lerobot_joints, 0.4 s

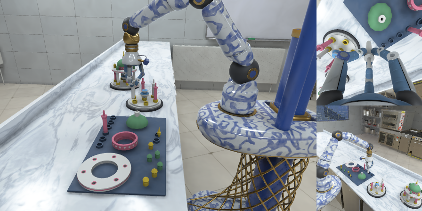R joints -19 33 -44 95 25 63 -54, 524 -110 187, 0 0 -100, 94 35 0, 13, tips 0 -15 146, 12 7 147, -13 7 147. Torso joints 581. Base. Camera 389 849 509, 1 -91 -41, -100 -2 2
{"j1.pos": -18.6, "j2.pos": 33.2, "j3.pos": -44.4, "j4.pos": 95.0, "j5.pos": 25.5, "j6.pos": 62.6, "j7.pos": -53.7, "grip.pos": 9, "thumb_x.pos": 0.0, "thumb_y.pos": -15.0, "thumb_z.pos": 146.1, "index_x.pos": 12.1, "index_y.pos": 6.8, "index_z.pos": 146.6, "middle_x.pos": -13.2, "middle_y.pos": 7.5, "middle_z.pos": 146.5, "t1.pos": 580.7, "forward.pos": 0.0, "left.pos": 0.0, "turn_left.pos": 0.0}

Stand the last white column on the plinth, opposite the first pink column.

{"j1.pos": -8.3, "j2.pos": 34.1, "j3.pos": -45.0, "j4.pos": 99.6, "j5.pos": 27.2, "j6.pos": 57.9, "j7.pos": -66.5, "grip.pos": 0, "thumb_x.pos": 0.0, "thumb_y.pos": -11.0, "thumb_z.pos": 144.0, "index_x.pos": 6.9, "index_y.pos": 3.7, "index_z.pos": 144.2, "middle_x.pos": -7.7, "middle_y.pos": 4.2, "middle_z.pos": 143.5, "t1.pos": 580.7, "forward.pos": 0.0, "left.pos": 0.0, "turn_left.pos": 0.0}
